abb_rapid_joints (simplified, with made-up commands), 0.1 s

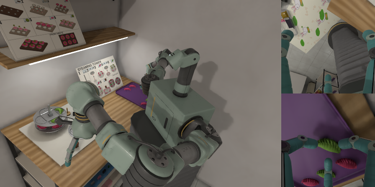R joints 75 139 -136 73 -65 51 -60, -233 -680 848, 0 0 -100, -75 66 0, 45, tips 0 -31 133, 26 15 133, -26 16 133. L joints 113 20 -88 97 -108 120 -53, 450 49 1175, 0 0 -100, 0 -100 0, 142, tips 0 82 147, 71 -41 147, -71 -41 147. Torso joints 403. Base. Camera 522 495 1721, -43 -72 -55, -89 43 13
T_ROB_R: MoveAbsJ [75.3,139.0,-136.5,72.8,-65.1,50.6,-60.0], v10, fine, tool0;
T_ROB_R: g_MoveTo 45.2;
T_ROB_R: Set_thumb [0.0,-30.5,133.0];
T_ROB_R: Set_index [26.5,15.2,132.6];
T_ROB_R: Set_middle [-26.4,15.7,132.7];
T_ROB_L: MoveAbsJ [113.1,20.2,-88.2,96.5,-107.8,119.6,-52.5], v10, fine, tool0;
T_ROB_L: g_MoveTo 142.1;
T_ROB_L: Set_thumb [0.0,82.0,146.6];
T_ROB_L: Set_index [71.1,-41.0,146.5];
T_ROB_L: Set_middle [-71.1,-41.0,146.5];
Set_torso [403.5];
Set_base [0.0,0.0,0.0];

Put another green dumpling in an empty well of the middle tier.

T_ROB_R: MoveAbsJ [75.2,138.8,-136.7,74.0,-65.3,49.5,-58.6], v50, fine, tool0;
T_ROB_R: g_MoveTo 55.5;
T_ROB_R: Set_thumb [0.0,-34.5,137.0];
T_ROB_R: Set_index [34.5,20.2,141.6];
T_ROB_R: Set_middle [-34.4,19.7,141.7];
